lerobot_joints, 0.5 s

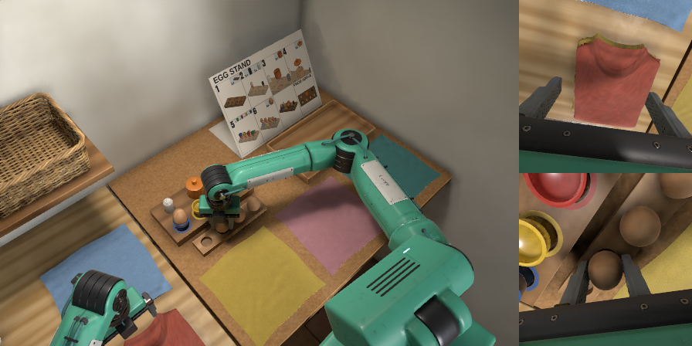R joints 85 27 -87 94 -95 91 -68, 603 -84 47, 1 0 -100, -71 -71 0, 42. L joints 95 60 -80 121 100 -101 61, 477 281 169, -1 0 -100, 0 -100 0, 110. Torso joints 524. Base. Camera 90 266 1070, 44 -43 -79, -69 -72 1
{"right_j1.pos": 84.9, "right_j2.pos": 27.5, "right_j3.pos": -87.1, "right_j4.pos": 94.4, "right_j5.pos": -94.9, "right_j6.pos": 90.7, "right_j7.pos": -68.3, "right_grip.pos": 38, "left_j1.pos": 95.1, "left_j2.pos": 60.4, "left_j3.pos": -80.3, "left_j4.pos": 120.7, "left_j5.pos": 99.6, "left_j6.pos": -101.1, "left_j7.pos": 61.5, "left_grip.pos": 100, "t1.pos": 524.4, "forward.pos": 0.0, "left.pos": 0.0, "turn_left.pos": 0.0}

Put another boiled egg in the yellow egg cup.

{"right_j1.pos": 90.3, "right_j2.pos": 25.6, "right_j3.pos": -83.8, "right_j4.pos": 89.9, "right_j5.pos": -90.2, "right_j6.pos": 96.2, "right_j7.pos": -70.8, "right_grip.pos": 35, "left_j1.pos": 95.0, "left_j2.pos": 60.4, "left_j3.pos": -80.3, "left_j4.pos": 120.7, "left_j5.pos": 99.6, "left_j6.pos": -101.1, "left_j7.pos": 61.4, "left_grip.pos": 100, "t1.pos": 524.4, "forward.pos": 0.0, "left.pos": 0.0, "turn_left.pos": 0.0}
